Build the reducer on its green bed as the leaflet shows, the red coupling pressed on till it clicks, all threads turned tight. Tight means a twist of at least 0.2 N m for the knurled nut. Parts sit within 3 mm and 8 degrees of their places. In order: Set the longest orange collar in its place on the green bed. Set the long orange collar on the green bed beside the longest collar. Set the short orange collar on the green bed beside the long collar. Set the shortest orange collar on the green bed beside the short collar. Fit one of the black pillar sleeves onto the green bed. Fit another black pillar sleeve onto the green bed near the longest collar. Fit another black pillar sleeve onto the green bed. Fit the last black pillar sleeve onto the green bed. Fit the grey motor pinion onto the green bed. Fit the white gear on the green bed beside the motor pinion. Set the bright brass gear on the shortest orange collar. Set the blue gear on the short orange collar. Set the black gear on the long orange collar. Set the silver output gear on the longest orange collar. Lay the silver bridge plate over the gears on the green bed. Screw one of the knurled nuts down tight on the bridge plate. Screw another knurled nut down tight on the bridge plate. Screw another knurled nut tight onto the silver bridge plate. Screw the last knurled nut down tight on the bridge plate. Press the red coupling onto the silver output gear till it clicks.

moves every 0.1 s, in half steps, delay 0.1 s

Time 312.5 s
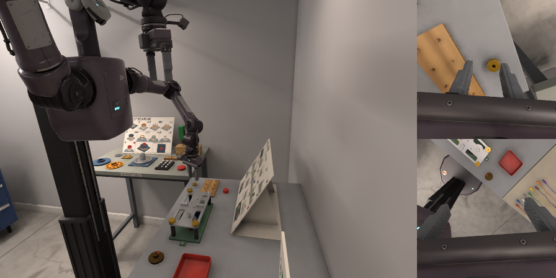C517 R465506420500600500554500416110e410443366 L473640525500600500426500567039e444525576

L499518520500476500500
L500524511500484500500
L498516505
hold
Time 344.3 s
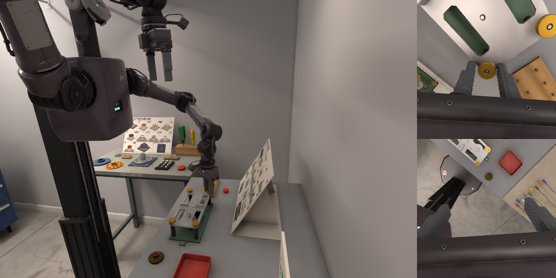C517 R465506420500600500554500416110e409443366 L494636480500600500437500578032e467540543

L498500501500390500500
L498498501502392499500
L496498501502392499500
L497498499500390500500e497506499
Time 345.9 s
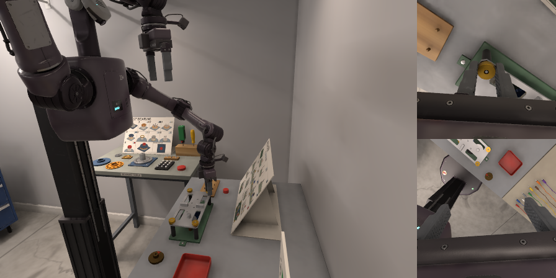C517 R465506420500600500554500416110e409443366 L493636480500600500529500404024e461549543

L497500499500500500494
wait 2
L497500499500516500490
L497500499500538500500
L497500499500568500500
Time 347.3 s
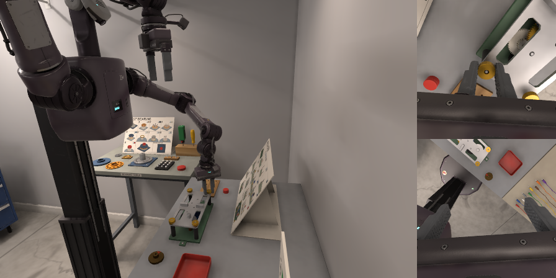C517 R465506420500600500554500416110e410443366 L493636480500600500403500477024e466540543

L497500499500608500500
L497500499500608500500
L497500499500610500500
L497500499500610500500e517468484
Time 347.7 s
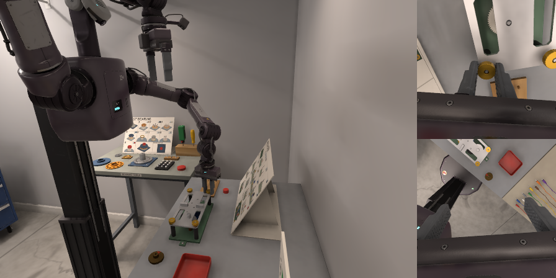C517 R465506420500600500554500416110e409443366 L493636480500600500418500557024e470534541

L497500499500610500500
L497500499500610500500
L497500499500608500500
L497500499500608500500
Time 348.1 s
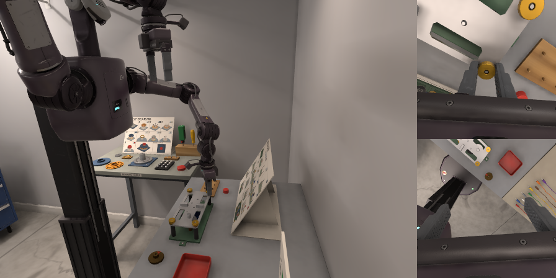C517 R465506420500600500554500416110e410443366 L493636480500600500477500597024e473527539

L497500499500610500500
L497500499500610500500e514466477
L497500499500610500500
L497500499501610502500e506488487
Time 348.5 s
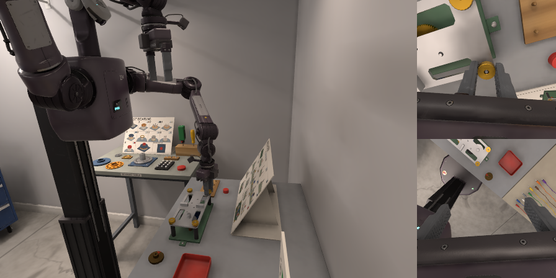C517 R465506420500600500554500416110e410443366 L493637480500600500565500576024e476521535

L497500499501608502500e499506498
L497500499498608501500e501500497
L497500499498604501500e501498497
L498500501500580500500
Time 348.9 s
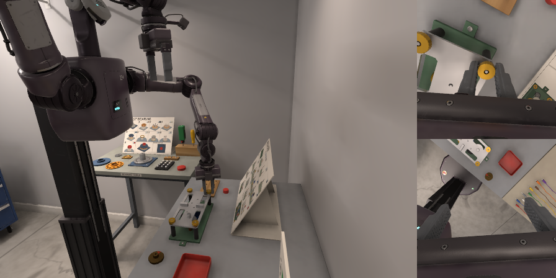C517 R465506420500600500554500416110e409443366 L493637480500600500600500503024e477519534

L500500500500550500500e500504496
L500500500500524500500
hold
hold
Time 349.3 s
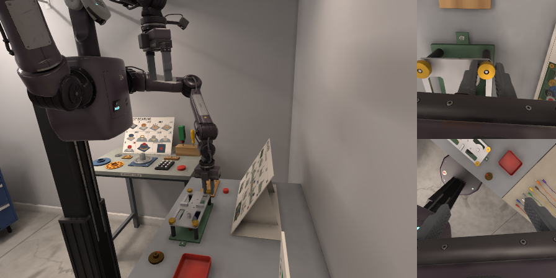C517 R465506420500600500554500416110e410443366 L493637480500600500596500471024e476519534

L500500500500516500500
L498500501500530500500e499508498
L498500501500534500500e497514503
L498498501500532500500
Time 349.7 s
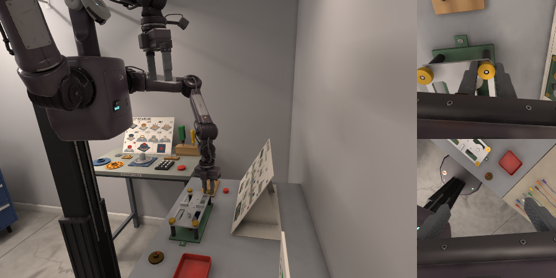C517 R465506420500600500554500416110e410443366 L493637480500600500590500457024e476519534

L498498501500520500500
hold
hold
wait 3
L500498500
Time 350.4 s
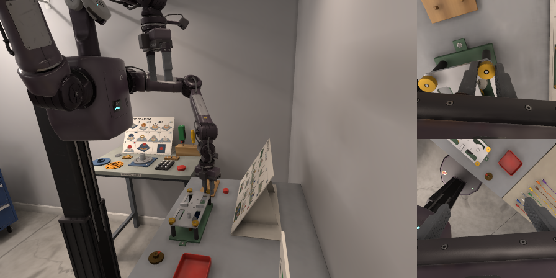C517 R465506420500600500554500416110e410443366 L493637480500600500584500446024e476519534

hold
hold
L500498500500500500510
L500498500500500500508
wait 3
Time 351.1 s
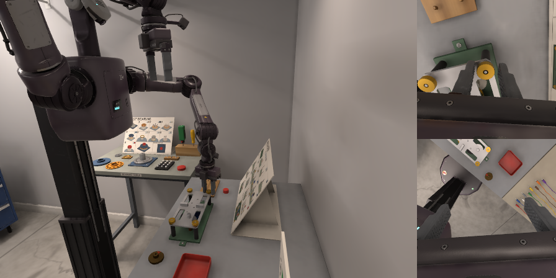C517 R465506420500600500554500416110e410443366 L494636479500600500584499446034e476519534

hold
L496500501500484500500
L496500501500456500500
L496500501500428500500
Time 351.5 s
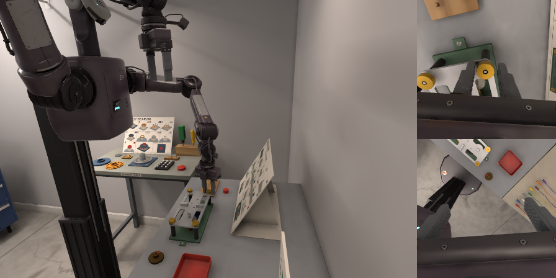C517 R465506420500600500554500416110e410443366 L494637479500600500589500454032e476519534

L498498501500406500500
L498498501500396500500
L498500501500392500500
L498500501500390500500
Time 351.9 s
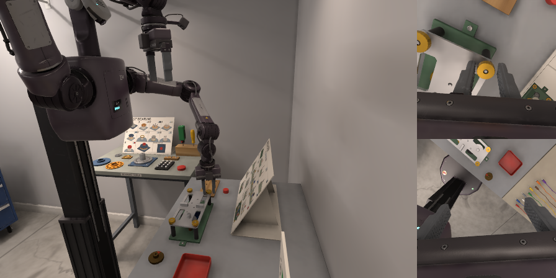C517 R465506420500600500554500416110e410443366 L494637479500600500597500524032e474525538

L498498501500390500500
L498498501502400499486
L498500501502418499500
L498500501500444500500
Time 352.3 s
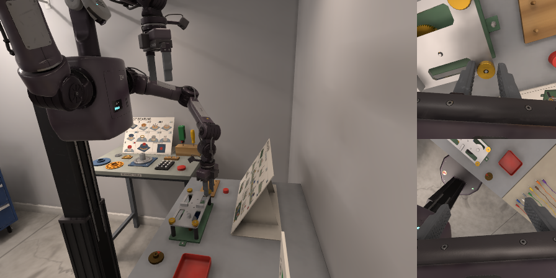C517 R465506420500600500554500416110e410443366 L494637480500600500552500586032e471532541

L497498499500474500500
L498498501
hold
hold
L498498501500522500490
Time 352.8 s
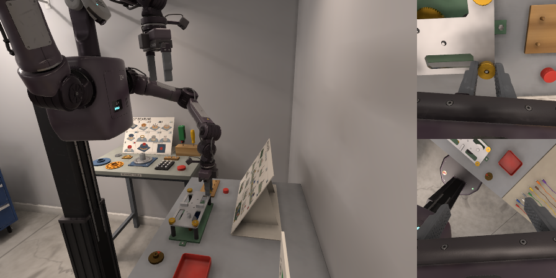C517 R465506420500600500554500416110e410443366 L494637479500600500535500594023e470534541

L498498501500548500500
L498498501500574500500
L498498501500592500500e514472488
L498498501500582500500
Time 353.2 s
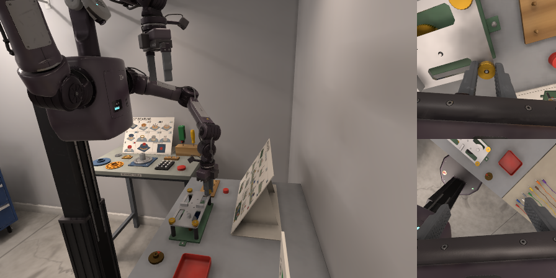C517 R465506420500600500554500416110e410443366 L494637479500600500564500577023e471531540

L498498501500558500500
L498498501498530501500
L499498503498510501500
hold
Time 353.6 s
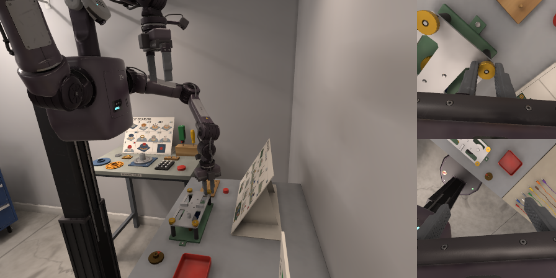C517 R465506420500600500554500416110e410443366 L493637479500600500591500541023e473528539

L499498503500500500500
L499498503500502500500
L499498503500514500500
L499498503500528500500
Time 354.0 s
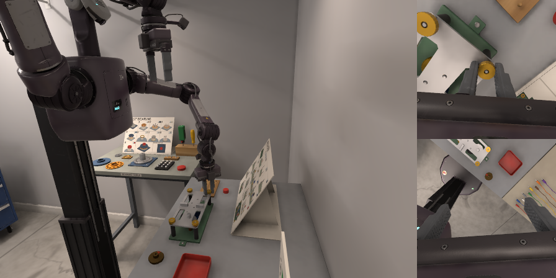C517 R465506420500600500554500416110e410443366 L493637479500600500592500539023e473527539

L499498503500534500500
L499498503500532500500
L499498503500520500500
hold
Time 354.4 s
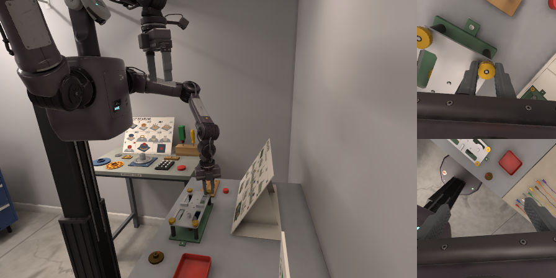C517 R465506420500600500554500416110e410443366 L493637479500600500599500517023e474526538

hold
L501498502500520500500
L501498502500544500500
L501498502500572500500
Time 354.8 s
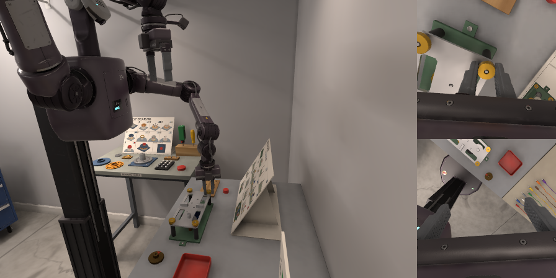C517 R465506420500600500554500416110e410443366 L493637479500600500599500512023e474525538

L501498502500592500500
L501498502500580500500
L501498502500556500500
L501498502500530500500
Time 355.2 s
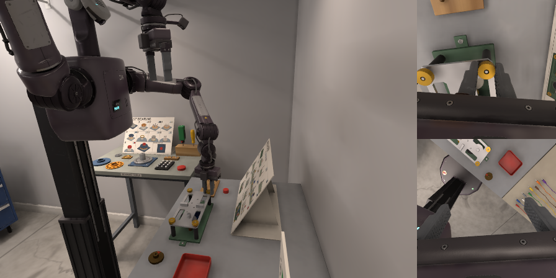C517 R465506420500600500554500416110e410443366 L493637479500600500588500452023e476521535

hold
hold
L501498502500514500500
L501498502500530500500
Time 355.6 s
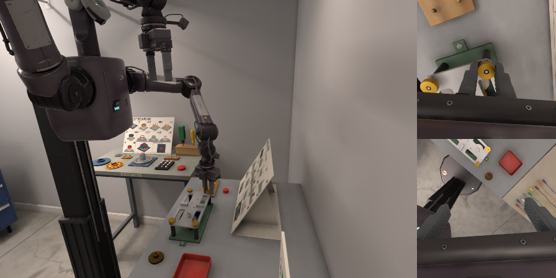C517 R465506420500600500554500416110e410443366 L493637479500600500581500441023e476520534

L501498502500534500500
L501498502500532500500
L501498502500520500500
hold
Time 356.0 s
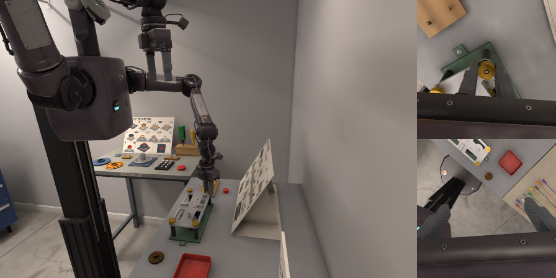C517 R465506420500600500554500416110e410443366 L493637479500600500565500424023e477518533

hold
L501498502500502500510
L501498502500500500509
hold
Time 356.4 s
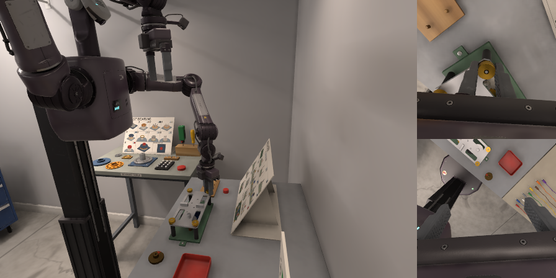C517 R465506420500600500554500416110e410443366 L493637479500600500563500422023e477517533

hold
hold
L498498501500500500500
L497498499500496500500
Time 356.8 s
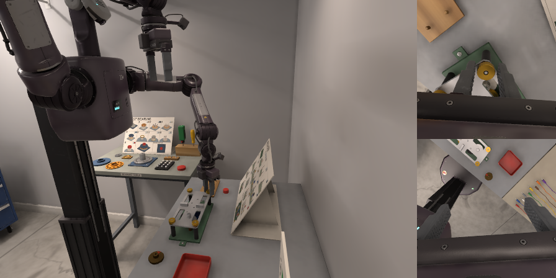C517 R465506420500600500554500416110e410443366 L494637480500600500562500422032e477517533

L497498499500476500500
L498498501500450500500
L498498501502422499500
L496500501502402499500
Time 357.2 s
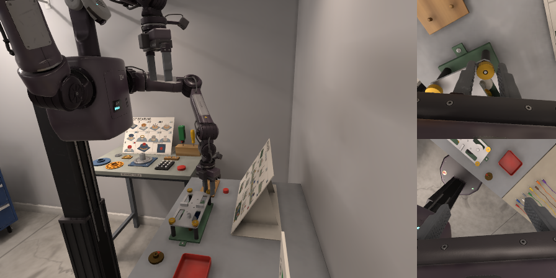C517 R465506420500600500554500416110e410443366 L494636480500600500576500435032e476519534

L498500501499394498500e491526515
L498500501499392498500
L496498500500392500500
L498498501500390500500
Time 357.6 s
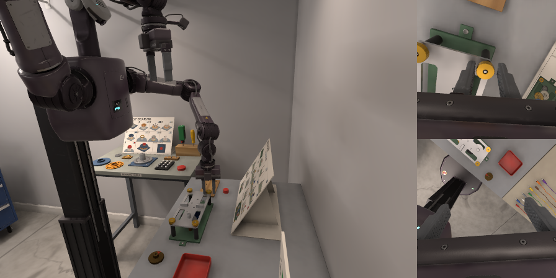C517 R465506420500600500554500416110e409443366 L494637479500600500600500498032e474525537

L498500501500390500500
L498500501502394499486
L497498499502412499500
L497498499500436500500
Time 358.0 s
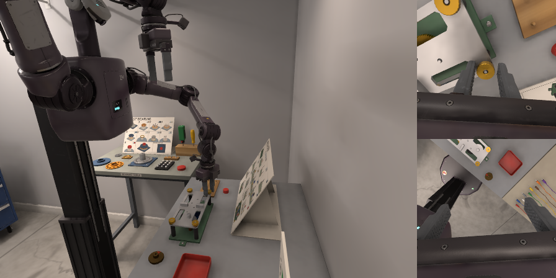C517 R465506420500600500554500416110e409443366 L494637480500600500561500579032e471531540

L498500501500466500500
hold
hold
hold
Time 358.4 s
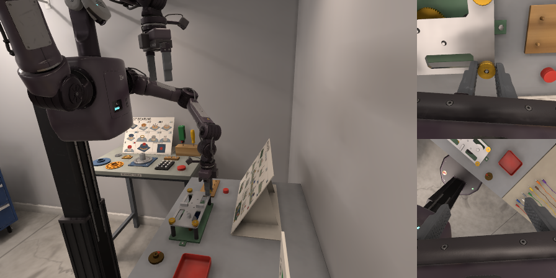C517 R465506420500600500554500416110e409443366 L494637479500600500535500594025e470534541

L498500501500522500490
L498500501500546500500
L498500501500574500500
L498500501500592500500
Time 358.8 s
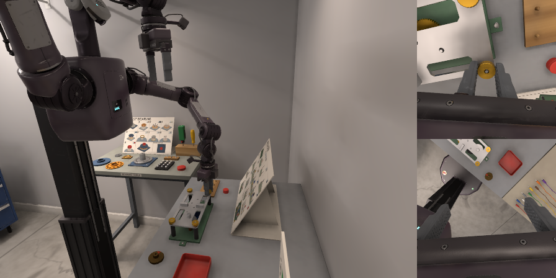C517 R465506420500600500554500416110e409443366 L494637479500600500550500587025e471533541

L498498501500570500500e513474488
L498498501500536500500
L498498501499520498500
L499498503499518498500
